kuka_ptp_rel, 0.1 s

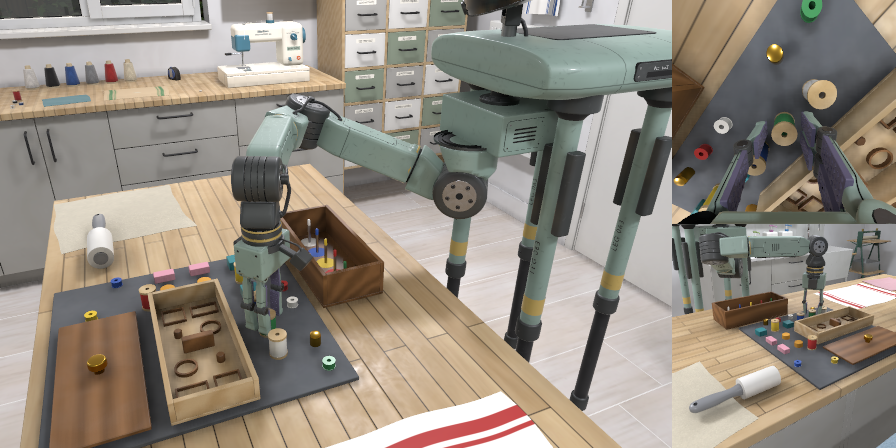R joints 39 110 -85 103 -70 91 -65, 695 126 49, 0 -1 -100, 76 64 0, 42. Torso joints 619. Base. Camera 871 840 585, -35 -82 -45, -92 39 0

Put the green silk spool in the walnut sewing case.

PTP_REL {A1 0.00, A2 -0.03, A3 -0.05, A4 0.09, A5 -0.04, A6 -0.07, A7 0.07}
